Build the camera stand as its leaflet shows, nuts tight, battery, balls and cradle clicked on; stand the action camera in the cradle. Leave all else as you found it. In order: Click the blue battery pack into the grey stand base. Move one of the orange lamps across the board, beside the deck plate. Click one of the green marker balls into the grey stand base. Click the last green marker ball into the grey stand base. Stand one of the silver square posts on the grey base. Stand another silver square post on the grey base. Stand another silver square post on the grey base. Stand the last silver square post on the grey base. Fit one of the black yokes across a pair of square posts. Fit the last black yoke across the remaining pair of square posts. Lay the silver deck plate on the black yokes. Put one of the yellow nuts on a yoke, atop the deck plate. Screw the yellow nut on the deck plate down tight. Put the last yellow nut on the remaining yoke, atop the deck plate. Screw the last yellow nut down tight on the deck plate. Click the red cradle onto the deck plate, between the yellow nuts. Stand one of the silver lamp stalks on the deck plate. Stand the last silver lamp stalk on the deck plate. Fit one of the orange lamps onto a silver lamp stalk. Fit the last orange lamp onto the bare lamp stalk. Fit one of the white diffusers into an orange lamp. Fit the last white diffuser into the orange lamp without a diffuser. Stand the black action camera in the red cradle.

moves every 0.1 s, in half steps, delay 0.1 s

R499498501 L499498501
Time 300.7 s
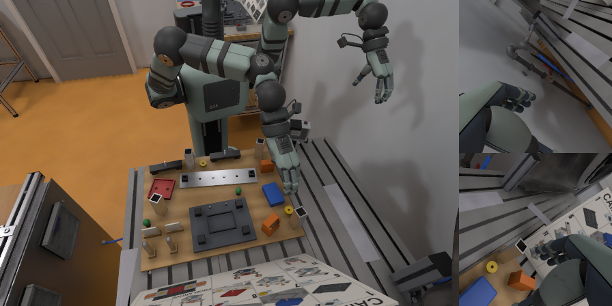C549 R535619335500600500538500407080t513490603i518589604m503590605r489590602e464563391 L606603401500600500462500593081t513510603i518411604m503411605r489410602e537554437

R499496501 L497496503
R496490501e500492497 L497488503e501490499
R496478501e500480497 L497478500e500480497
R496468501e501470499 L497468500e502470496
R499460501e501464499 L497460503e501464499
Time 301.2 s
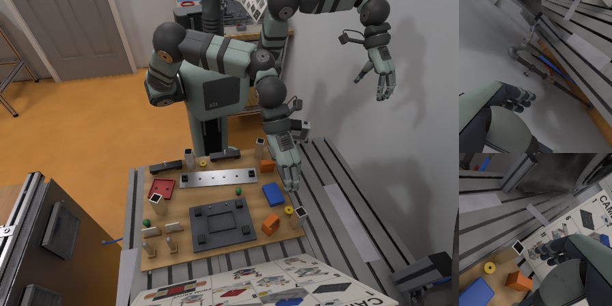C549 R534615335500600500538500407080t513490603i518589604m503590605r489590602e464559391 L606598401499600500462500593081t513510603i518411604m503411605r489410602e537550437

R499452501e503460500 L497452503e501458501
R499448501e504458502 L497446503e503456503
R497450503e503458500 L499448501e503458500
R496456501e501460499 L499456501e501460499
R497458500e501462499 L497460500e501460499
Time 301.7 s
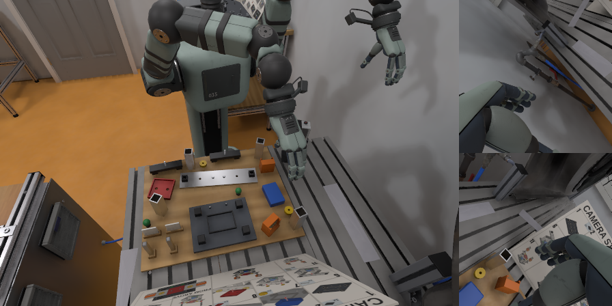C549 R535602335500600500538500407080t513490603i518589604m503590605r489590602e464547392 L606585401499600500462500593081t513510603i518411604m503411605r489410602e537538438

R497458500e501462499 L497458500e501460499
R497460503e501462499 L496458501e500460497
R497458503e501462499 L497458503e500460497
R497458503e500462497 L497458503e502460496
R497458500e501462499 L499458501e503460497
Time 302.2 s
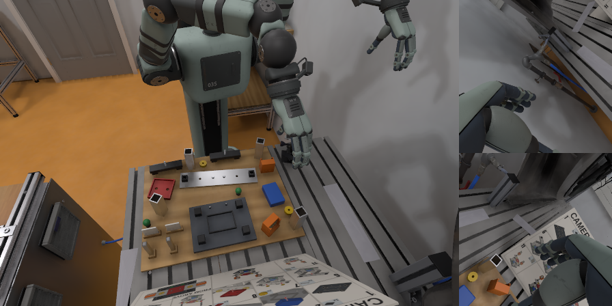C549 R535589335500600500538500407080t513490603i518589604m503590605r489590602e464536391 L606573401499600500462500593081t513510603i518411604m503411605r489410602e537527438

R497462500e503462497 L497460500e501460499
R499460501e501462499 L497458500e501460499
R497458503e501462499 L496456501e501460499
R497456503e501462499 L497456503e501460499
R496458501e501462499 L497458503e500460497
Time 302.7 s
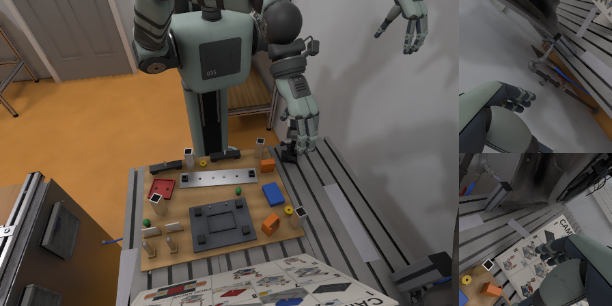C549 R535579335500600500538500407080t513490603i518589604m503590605r489590602e464525392 L606563401499600500462500593081t513510603i518411604m503411605r489410602e537515438

R496458501e501462499 L497458503e503460497
R496460501e501462499 L497460500e502462496
R499460501e503462497 L497460500e500462497
R499458501e503462497 L497458503e501460499
R497458503e503462497 L497458503e501460499
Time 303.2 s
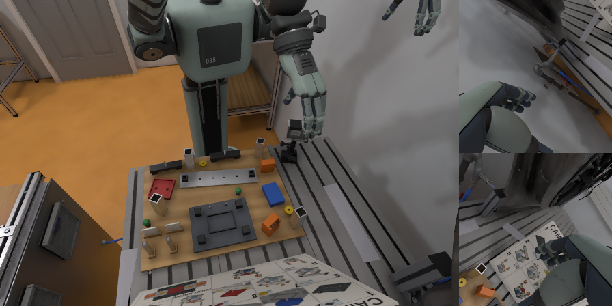C549 R535568335500600500538500407080t513490603i518589604m503590605r489590602e464514391 L606552401499600500462500593081t513510603i518411604m503411605r489410602e537504438

R496464501e502462496 L497464503e500462494
R496474501e500466494 L496474501e501466492
R496486501e500480494 L497484500e500480494
R499494501
hold
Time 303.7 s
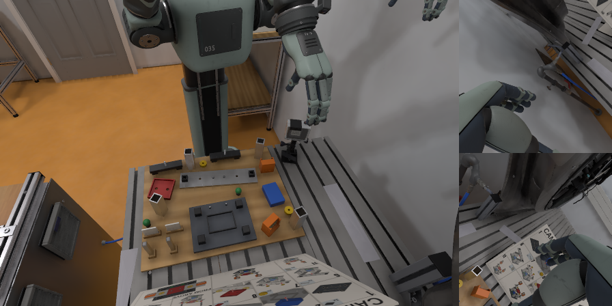C549 R535563335500600500538500407080t513490603i518589604m503590605r489590602e464506391 L606546401499600500462500593081t513510603i518411604m503411605r489410602e537497437

L497496503
hold
hold
B500498497
R496498501 B502491486
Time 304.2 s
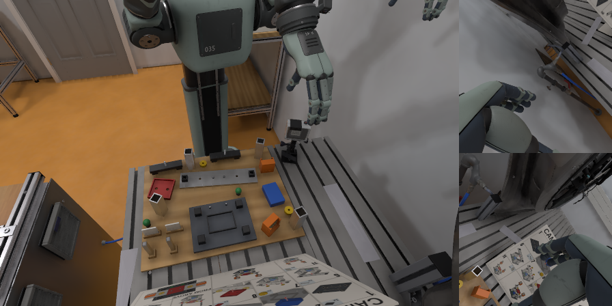C549 R534563335500600500537500407080t513490603i518589604m503590605r489590602e464506391 L606546401499600500463500593081t513510603i518411604m503411605r489410602e537497437

B505480468
B507471454
B508468449
B507472455
B504482471
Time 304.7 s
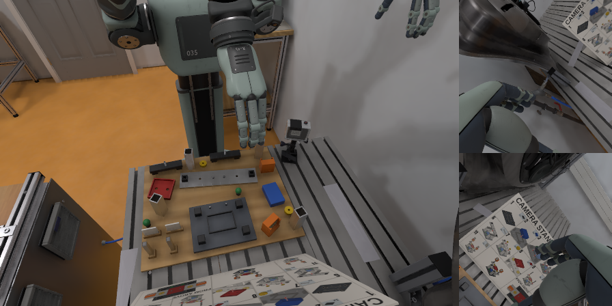C549 R499563318501600500522500403080t513490603i518589604m503590605r489590602e440506386 L580546372500600501478499597081t513510603i518411604m503411605r489410602e519497420

hold
hold
hold
hold
hold
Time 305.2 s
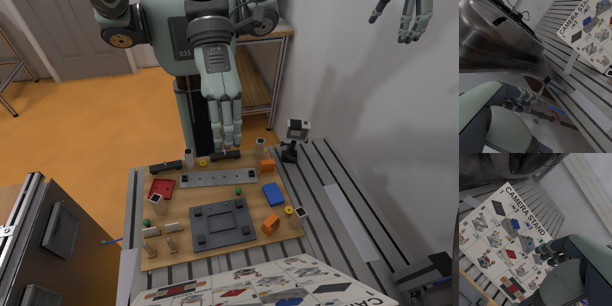C549 R499562320499600499521499402080t513490603i518589604m503590605r489590602e438506386 L581546373499600500479500598081t513510603i518411604m503411605r489410602e518497419

hold
hold
hold
hold
hold
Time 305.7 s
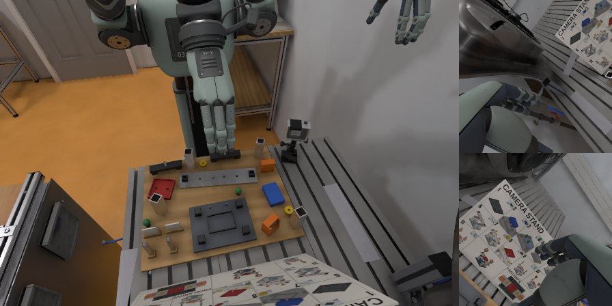C549 R498562319500600500521500402080t513490603i518589604m503590605r489590602e438506386 L580546372499600500479500598081t513510603i518411604m503411605r489410602e518497419

E495501
E474504
E444508
E418512
E410513
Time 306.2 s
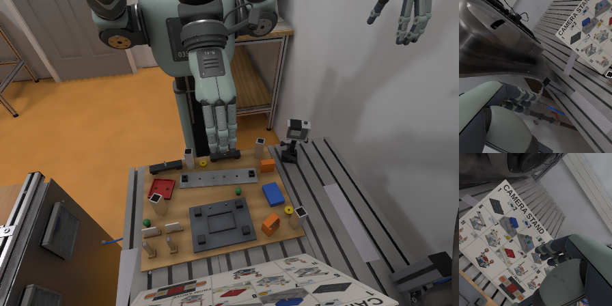C549 R497563318500600500521500402080t513490603i518589604m503590605r489590602e438506386 L579546371499600500479500598081t513510603i518411604m503411605r489410602e518497419

E424511
E453506
hold
hold
hold
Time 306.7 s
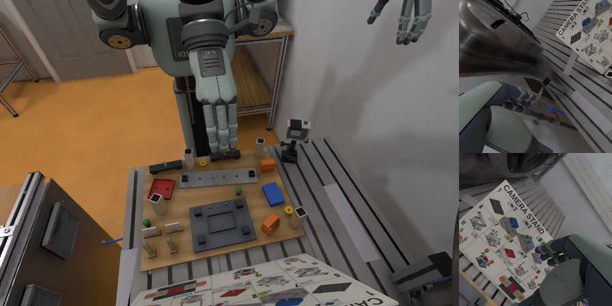C549 R497563318500600500521500402080t513490603i518589604m503590605r489590602e438506386 L579546372499600500479500598081t513510603i518411604m503411605r489410602e518497419

hold
hold
hold
hold
Lr500503501
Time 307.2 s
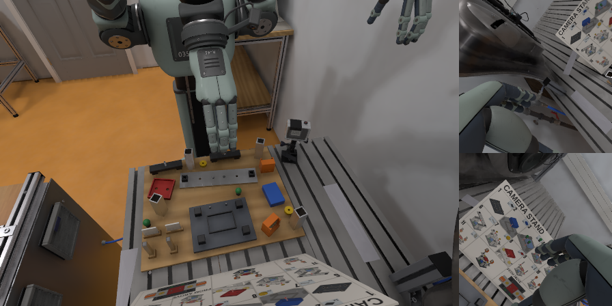C549 R498563318500600500521500402080t513490603i518589604m503590605r489590602e438506386 L579546372499600500479500598081t513510603i518411604m503411605r489410602e518497419

Li501500500m501500500r500520500
Li502500500r501549484
Lm502500500r502551462
Lr502534457
hold
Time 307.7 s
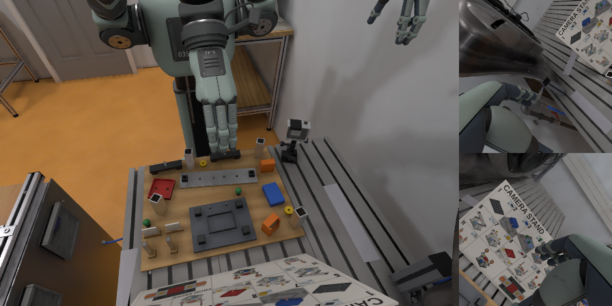C549 R498563318500600500521500402080t513490603i518589604m503590605r489590602e438506386 L579546372499600500479500598081t513510603i520411604m505411605r491465570e518497419

hold
Lr500500495
Lr500499496
Rr500497501
Ri501500500m501500500r500480499
